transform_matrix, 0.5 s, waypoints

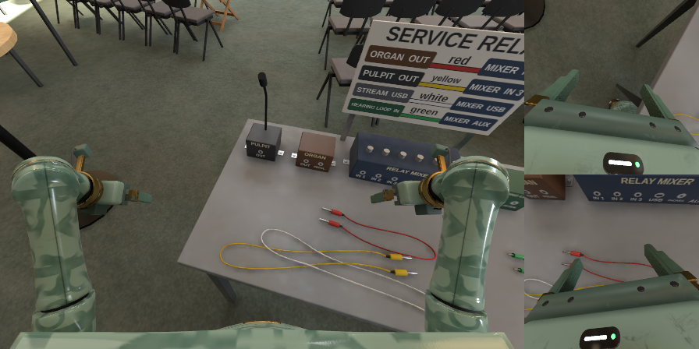R 416 -348 134, 42 -1 -91, 1 -100 2, 110. L 418 354 133, 42 0 -91, -1 -100 -1, 110. Base. Head 0 52. Camera 119 1 617, 61 0 -79, 0 -100 0
right matrix: 0.908 0.009 0.419 0.416 0.014 -1.000 -0.011 -0.348 0.418 0.016 -0.908 0.134; gripper: 0.110
left matrix: 0.908 -0.013 0.419 0.418 -0.014 -1.000 -0.001 0.354 0.419 -0.005 -0.908 0.133; gripper: 0.110
base: 0.000 0.000 0.000
head: 0.000 0.909

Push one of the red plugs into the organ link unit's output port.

right matrix: 0.908 0.008 0.419 0.416 0.014 -1.000 -0.010 -0.349 0.419 0.015 -0.908 0.134
left matrix: 0.908 -0.013 0.419 0.417 -0.014 -1.000 -0.001 0.354 0.419 -0.005 -0.908 0.133
base: 0.011 0.000 -0.001
